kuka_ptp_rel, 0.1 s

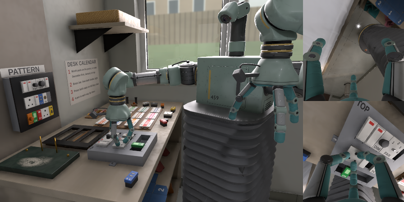R joints 81 51 -75 113 -135 123 -11, 452 -253 64, 1 0 -100, -87 -50 -1, 22, tips 0 -19 146, 16 10 146, -16 10 146. L joints 121 50 -92 124 -102 119 -55, 358 222 229, 0 0 -100, 0 -100 0, 142, tips 0 82 147, 71 -41 147, -71 -41 147. Torso joints 243. Base. Camera 860 338 398, -68 -69 -24, -70 71 -3

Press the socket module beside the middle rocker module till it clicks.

R: PTP_REL {A1 0.01, A2 -0.08, A3 -0.05, A4 -0.16, A5 0.02, A6 -0.04, A7 -0.06}
R: GRIP(22.5)
L: PTP_REL {A1 -0.03, A2 -0.05, A3 -0.06, A4 -0.14, A5 -0.04, A6 0.00, A7 -0.11}
